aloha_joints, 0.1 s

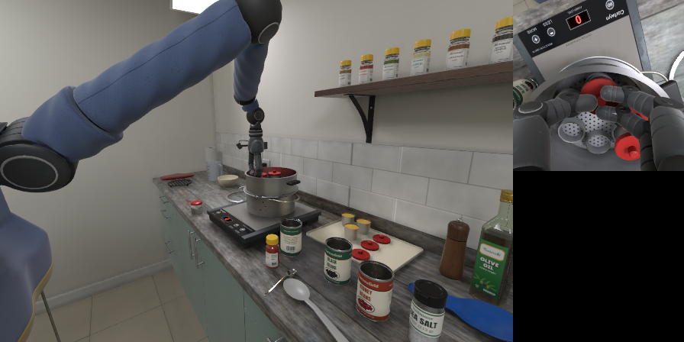R joints 27 127 -47 106 -67 27 103, 339 -866 222, 1 0 -100, 97 -24 1, 0, tips 0 -13 158, 15 12 159, -15 8 159. Torso joints 703. Base. Camera -575 -478 468, 90 -38 -22, -40 -92 -3
[0.478, 2.220, -0.815, 1.853, -1.166, 0.475, 1.790, 0.00, 0.000, -0.013, 0.158, 0.015, 0.012, 0.159, -0.015, 0.008, 0.159, 0.703, 0.000, 0.000, 0.000]

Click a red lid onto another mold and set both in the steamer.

[0.475, 2.218, -0.815, 1.852, -1.166, 0.474, 1.790, 0.00, 0.000, -0.009, 0.156, 0.015, 0.006, 0.156, -0.015, 0.008, 0.160, 0.703, 0.000, 0.000, 0.000]
